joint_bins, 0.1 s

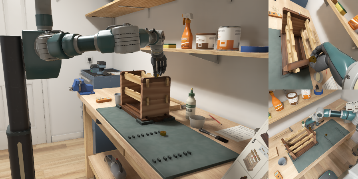R joints 98 48 -93 93 100 -56 -7, 598 -110 279, -1 0 -100, 64 77 0, 20, tips 10 29 123, 21 63 125, 3 66 125, -12 60 122, -28 61 109. Torso joints 806. Base. Camera -15 -1171 448, 41 89 -21, 91 -41 1

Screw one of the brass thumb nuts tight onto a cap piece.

128 128 128 128 128 128 128 21 125 120 130 128 133 129 128 131 129 128 129 128 128 129 128 128 128 128 128
